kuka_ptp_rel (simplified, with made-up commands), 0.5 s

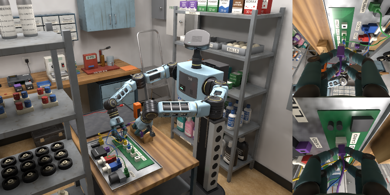R joints 81 12 -97 43 -57 67 17, 591 -20 65, -8 54 -84, -100 -8 4, 9, tips 18 -11 129, 19 14 130, -19 4 130, -19 -5 130. L joints 96 46 -92 69 -55 81 24, 569 200 225, -1 -57 -82, 100 4 -4, 10, tips 19 12 129, 19 -14 130, -19 -4 130, -19 5 130. Torso joints 736. Base. Camera 1025 1161 884, -42 -81 -40, -88 47 -2

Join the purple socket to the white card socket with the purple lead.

R: PTP_REL {A1 1.80, A2 2.38, A3 -0.05, A4 4.51, A5 -0.30, A6 -0.10, A7 2.48}
R: GRIP(0.0)
L: PTP_REL {A1 0.20, A2 0.73, A3 0.03, A4 1.25, A5 -0.08, A6 -0.25, A7 0.45}
L: GRIP(0.0)
